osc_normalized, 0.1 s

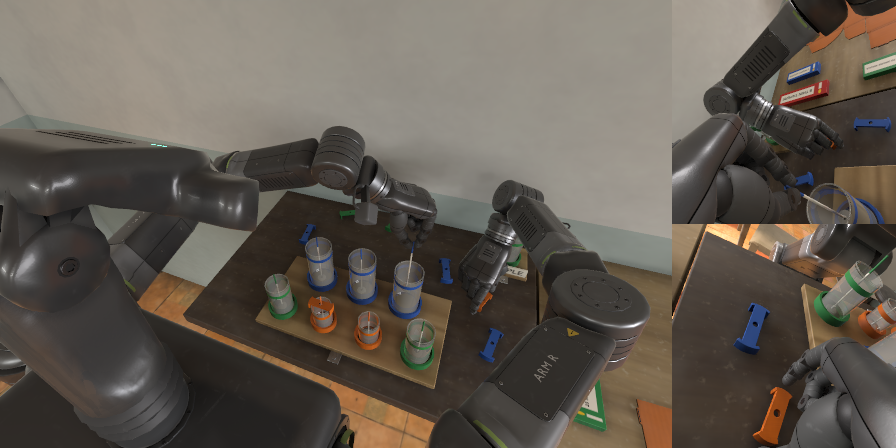R 503 -295 20, -3 -8 -100, -92 39 0, 42, tips 15 8 125, 15 86 126, 7 44 74, -10 40 66, -22 39 59. L 430 -139 211, 6 -9 -99, -50 86 -11, 0, tips 15 -39 124, 16 -55 126, 7 -44 72, -10 -40 65, -21 -39 59. Base. Camera -5 -198 652, 66 32 -68, 39 -92 -6

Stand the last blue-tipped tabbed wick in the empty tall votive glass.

[0.000, 0.000, 0.000, 0.000, 0.000, 0.000, 0.13, 0.000, 0.000, 0.000, 0.000, 0.000, 0.000, 0.000, 0.000, 0.000, 0.000, 0.000, 0.000, 0.000, 0.000, 0.000, -0.001, 0.001, -0.088, 0.000, 0.000, 0.000, 1.00, 0.000, 0.000, 0.000, 0.000, 0.000, 0.000, 0.000, 0.000, 0.000, 0.000, 0.000, 0.000, 0.000, 0.000, 0.000, 0.000, 0.000, 0.000]
